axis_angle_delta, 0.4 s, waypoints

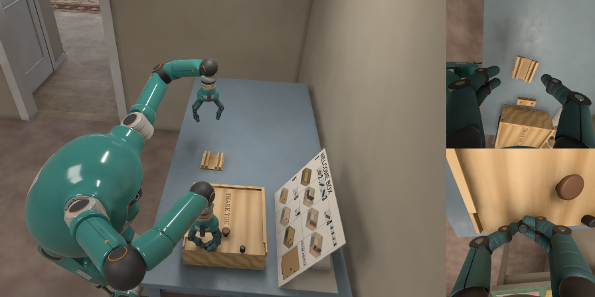R 442 -176 111, 5 -1 -100, 100 6 5, 5, tips 0 -11 143, 12 11 145, -12 12 145. L 350 404 209, -1 0 -100, 97 26 -1, 69, tips 0 44 146, 12 -42 147, -12 -42 147. Base. Camera 555 -870 1090, -8 77 -63, 99 13 4

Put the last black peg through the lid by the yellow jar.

right position: 0.1 0.0 -0.2; rotation: -0.37 0.92 -0.15 0.4; gripper: 0.6; thumb: 0.0 -0.2 0.0; index: 0.0 0.2 0.0; middle: 0.0 0.2 0.0
left position: 0.1 0.0 0.0; rotation: 0.05 0.08 -1.00 0.6; gripper: 6.9; thumb: 0.0 0.0 0.0; index: 0.0 0.0 0.0; middle: 0.0 0.0 0.0
base: 0.0 0.0 0.0
